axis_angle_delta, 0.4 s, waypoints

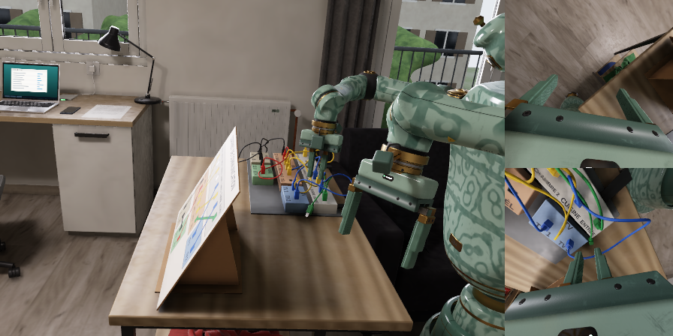R 478 -227 123, 9 16 -98, -88 47 0, 22. L 503 344 237, 20 15 -97, 57 -82 -1, 110. Base. Camera 747 932 582, -7 -93 -36, -100 5 6

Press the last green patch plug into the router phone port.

right position: 0.2 0.3 -3.4; rotation: -0.78 0.39 0.49 6.7
left position: 0.0 0.0 0.0
base: 0.0 0.0 0.0
